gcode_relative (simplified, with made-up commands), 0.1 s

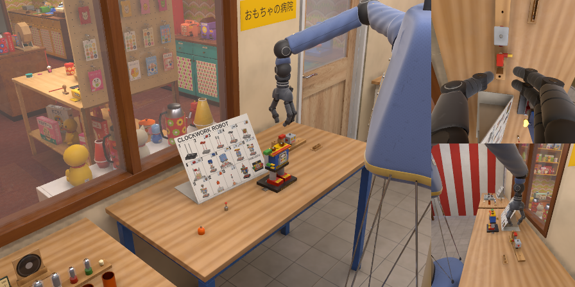R 657 -520 191, 0 1 -100, -95 32 1, 38, tips 0 -31 177, 15 29 178, -15 29 178. Base. Camera 20 1373 1000, 43 -80 -42, -89 -46 -5

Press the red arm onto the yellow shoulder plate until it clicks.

G91 G1 X1.0 Y-3.0 Z-7.3 A0.0 B0.0 C0.0 S37.6
